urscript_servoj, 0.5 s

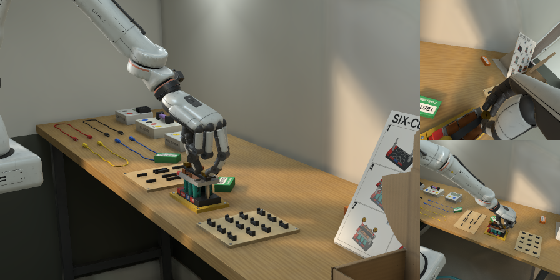R joints 33 16 124 -75 20 87, 506 -342 102, 1 0 -100, 48 -88 1, 16, tips 21 48 176, 34 87 178, 9 84 177, -14 57 89, -30 56 80. Torso joints 510. Camera -331 -1728 567, 51 83 -24, 85 -53 -3
servoj([0.5752, 0.2781, 2.1593, -1.3037, 0.3565, 1.5176])
rq_move(225)
set_thumb([0.021, 0.048, 0.176])
set_index([0.034, 0.087, 0.178])
set_middle([0.009, 0.084, 0.177])
set_ring([-0.014, 0.057, 0.089])
set_little([-0.030, 0.056, 0.080])
set_torso([0.510])

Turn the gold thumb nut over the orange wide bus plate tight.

servoj([0.4177, 0.4448, 1.9034, -1.1470, 1.0614, 1.7530])
rq_move(254)
set_thumb([0.023, 0.060, 0.172])
set_index([0.032, 0.078, 0.175])
set_middle([0.008, 0.079, 0.175])
set_ring([-0.014, 0.058, 0.081])
set_little([-0.030, 0.058, 0.075])
